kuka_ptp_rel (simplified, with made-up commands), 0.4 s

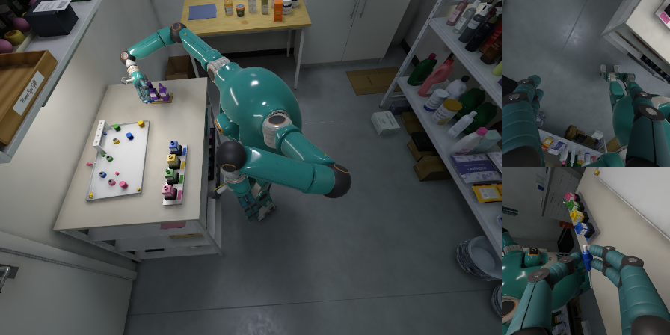R joints 18 103 -20 82 164 -85 55, 383 -420 1045, 7 85 -51, 35 -50 -79, 11, tips 0 -15 145, 12 12 146, -12 13 146. L joints 108 108 -59 113 -58 114 -51, 309 388 1193, 0 0 -100, 0 -100 0, 126, tips 0 75 145, 12 -74 147, -12 -74 147. Torso joints 465. Base. Camera 420 682 1874, -25 -46 -85, -83 55 -5

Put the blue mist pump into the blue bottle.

R: PTP_REL {A1 -4.25, A2 -15.38, A3 16.96, A4 8.94, A5 -8.89, A6 3.83, A7 -7.34}
R: GRIP(0.0)
L: PTP_REL {A1 -0.55, A2 -0.10, A3 -0.11, A4 0.02, A5 -0.17, A6 -0.30, A7 -0.15}
SET_torso({t1 1.4})
